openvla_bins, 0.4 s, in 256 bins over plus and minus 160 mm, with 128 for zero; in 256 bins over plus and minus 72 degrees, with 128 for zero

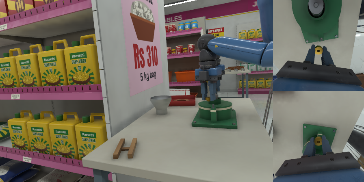R 403 -11 995, 9 98 15, 99 -7 -12, 25. L 305 27 808, 8 99 14, 69 4 -73, 25. Base. Camera 1140, -9 -99 -14

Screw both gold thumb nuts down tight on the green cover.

130 139 122 127 119 127 37 145 133 137 126 108 124 38 128 128 128
